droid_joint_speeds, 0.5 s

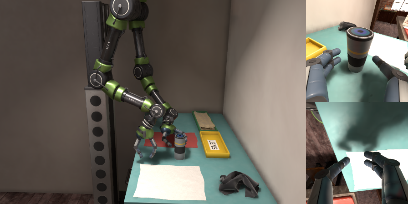R joints 14 -30 100 -17 -105 -10, 172 -298 852, 5 -17 -98, 100 0 5, 33, tips 0 -26 146, 12 25 146, -12 24 147. L joints -43 3 48 96 -58 -24, 335 -203 878, 44 -83 -34, -89 -46 0, 76, tips 0 46 145, 12 -47 147, -12 -47 147. Torso joints 828. Base. Camera 266 -1498 1491, -5 96 -28, 100 5 -1

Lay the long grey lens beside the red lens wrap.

[0.00, 0.00, 0.00, 0.00, 0.00, 0.00, 0.73, 0.000, 0.000, 0.000, 0.000, 0.000, 0.000, 0.000, 0.000, 0.000, -0.03, 0.13, -0.22, 0.07, 0.01, -0.10, 0.38, 0.000, 0.001, 0.000, 0.000, -0.002, 0.000, 0.000, -0.001, 0.000, 0.000, 0.000, 0.000, 0.000]
